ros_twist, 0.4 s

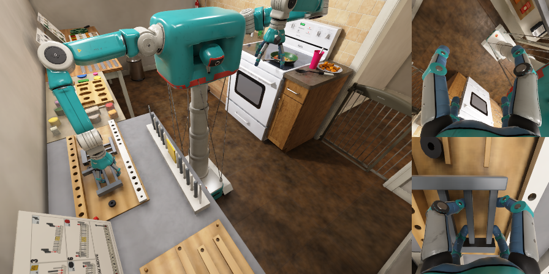R 207 -611 49, -1 0 -100, 69 73 0, 64, tips 0 -38 123, 40 0 122, 0 39 122, -39 0 123. L 330 150 446, 0 0 -100, 0 -100 0, 126, tips 0 73 123, 73 0 123, 0 -73 123, -73 0 123. Base. Camera 858 -546 764, -59 42 -69, 56 83 3

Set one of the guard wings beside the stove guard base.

right_twist: {linear: {x: -0.076, y: 0.127, z: 0.150}, angular: {x: 0.34, y: 0.63, z: 0.65}}
right_gripper: {position: 0.049}
right_thumb: {thumb_x: 0.000, thumb_y: 0.000, thumb_z: 0.000}
right_index: {index_x: 0.000, index_y: 0.000, index_z: 0.000}
right_middle: {middle_x: 0.000, middle_y: 0.000, middle_z: 0.000}
right_ring: {ring_x: 0.000, ring_y: 0.000, ring_z: 0.000}
left_twist: {linear: {x: 0.000, y: 0.000, z: 0.000}, angular: {x: 0.00, y: 0.00, z: 0.00}}
left_gripper: {position: 0.126}
left_thumb: {thumb_x: 0.000, thumb_y: 0.000, thumb_z: 0.000}
left_index: {index_x: 0.000, index_y: 0.000, index_z: 0.000}
left_middle: {middle_x: 0.000, middle_y: 0.000, middle_z: 0.000}
left_ring: {ring_x: 0.000, ring_y: 0.000, ring_z: 0.000}
cmd_vel: {linear: {x: 0.000, y: 0.000}, angular: {z: 0.000}}
